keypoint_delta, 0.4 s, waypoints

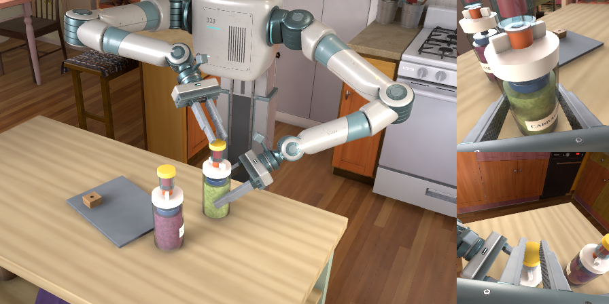R -12 634 1156, 43 59 -68, -85 0 -53, 24. L -19 823 1153, -84 47 -27, -31 0 95, 79. Base. Camera 887, 1 51 86, 100 -3 0

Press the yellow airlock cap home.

R499521501502498499502498499 L500501500502502497499502505 B500500500
